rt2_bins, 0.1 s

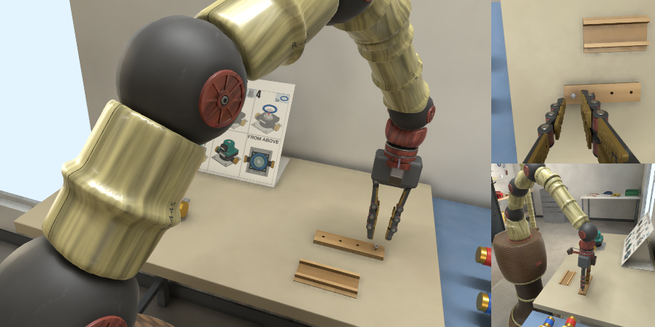R 685 -121 66, -9 -3 -100, -28 96 0, 26. Base. Camera -78 -266 618, 72 49 -49, 58 -81 4

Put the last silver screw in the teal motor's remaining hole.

0 128 128 123 128 128 128 217 128 128 128
